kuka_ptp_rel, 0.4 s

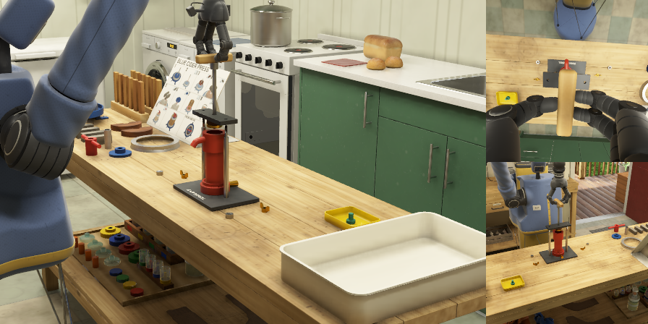R joints 154 18 -121 102 -73 57 73, 626 -34 402, 0 0 -100, -5 100 0, 20, tips 0 -23 158, 15 19 160, -15 19 160. Torso joints 447. Camera -332 -1966 742, 46 84 -28, 88 -48 0

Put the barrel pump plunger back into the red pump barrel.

PTP_REL {A1 -0.91, A2 0.59, A3 0.65, A4 1.16, A5 0.56, A6 -1.24, A7 1.37}
GRIP(4.9)
